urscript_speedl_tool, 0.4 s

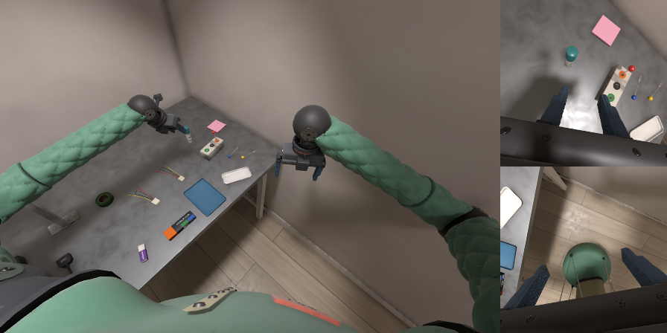R 149 530 384, 0 100 0, 99 0 -13, 110. L -312 596 668, 23 86 45, 96 -13 -24, 45. Camera 759, 0 79 62, 100 0 0

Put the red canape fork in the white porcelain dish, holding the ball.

speedl(in_tool([0.000, 0.000, 0.000, 0.00, 0.00, 0.00]), a=5) # right
rq_move(0) # right
speedl(in_tool([0.005, 0.097, 0.077, -0.20, 0.64, 0.11]), a=5) # left
rq_move(151) # left
